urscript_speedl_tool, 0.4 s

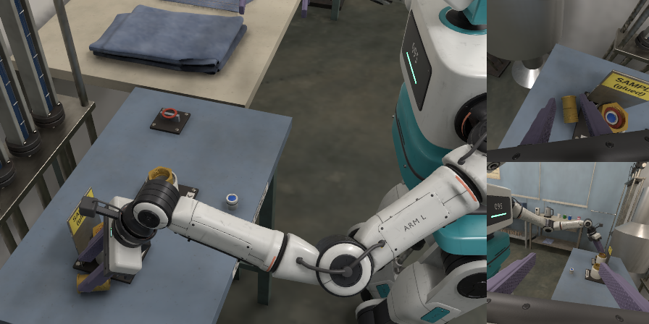R 62 652 1152, -11 20 -97, -99 0 12, 128. L -291 870 600, -59 80 8, -14 -19 97, 48. Camera 940, 0 70 71, 100 1 0

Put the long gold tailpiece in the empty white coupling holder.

speedl(in_tool([0.000, 0.000, 0.000, 0.00, 0.00, 0.00]), a=5) # right
rq_move(0) # right
speedl(in_tool([-0.006, -0.001, 0.064, 0.00, 0.00, 0.00]), a=5) # left
rq_move(159) # left
